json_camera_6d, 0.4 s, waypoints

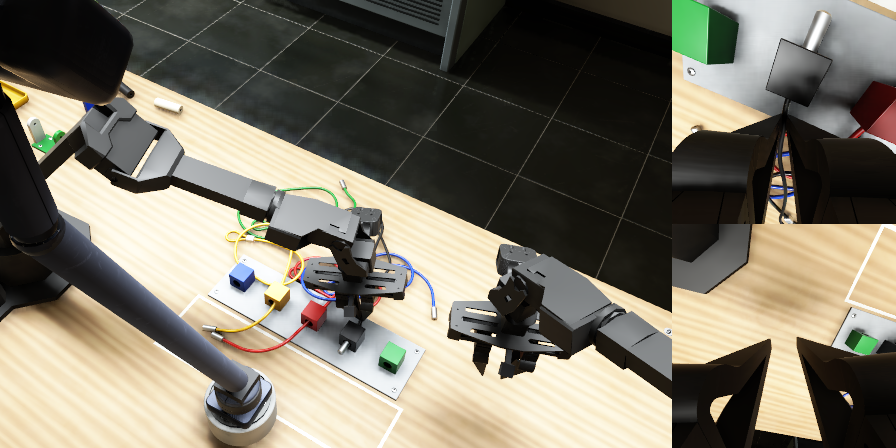R 211 192 869, -4 65 76, -98 -16 9, 23. L 41 139 1029, 14 62 77, -96 -9 25, 4. Camera 893, 3 -66 -75
{"right": {"position": [0.211, 0.192, 0.869], "rotation": [-0.182, 0.742, -0.646, -0.982, -0.164, 0.089], "gripper": 0.023}, "left": {"position": [0.041, 0.139, 1.029], "rotation": [-0.229, 0.776, -0.588, -0.963, -0.091, 0.255], "gripper": 0.004}}

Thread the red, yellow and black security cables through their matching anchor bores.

{"right": {"position": [0.211, 0.192, 0.869], "rotation": [-0.183, 0.742, -0.645, -0.982, -0.166, 0.089], "gripper": 0.023}, "left": {"position": [0.040, 0.141, 1.026], "rotation": [-0.242, 0.777, -0.581, -0.959, -0.100, 0.265], "gripper": 0.019}}
